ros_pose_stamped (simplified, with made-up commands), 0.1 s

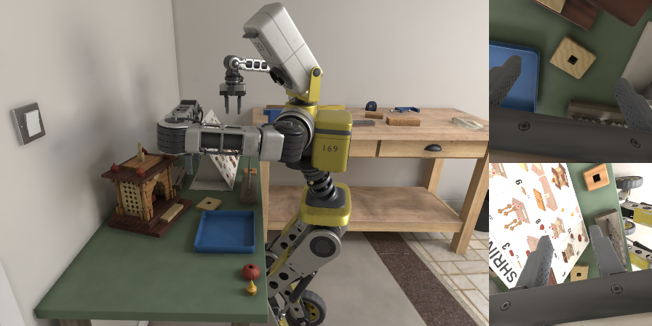R 370 -293 309, 0 0 -100, -99 -12 0, 42. L 412 62 186, 0 0 -100, 20 -98 0, 106. Base. Camera -61 1015 633, 26 -89 -39, -96 -28 0
right_pose: {position: {x: 0.3703, y: -0.2929, z: 0.3087}, orientation: {x: 0.749, y: -0.663, z: -0.002, w: 0.002}}
right_gripper: {position: 0.0424}
left_pose: {position: {x: 0.4116, y: 0.0623, z: 0.1858}, orientation: {x: 0.995, y: 0.103, z: 0.001, w: 0.001}}
left_gripper: {position: 0.1056}
base: {forward: 0.0000, left: 0.0000, turn_left: 0.000}

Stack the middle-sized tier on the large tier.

right_pose: {position: {x: 0.3701, y: -0.2929, z: 0.3083}, orientation: {x: 0.749, y: -0.663, z: -0.002, w: 0.002}}
left_pose: {position: {x: 0.3911, y: 0.0497, z: 0.1288}, orientation: {x: 1.000, y: 0.016, z: 0.001, w: 0.001}}
base: {forward: -0.0003, left: 0.0000, turn_left: 0.000}
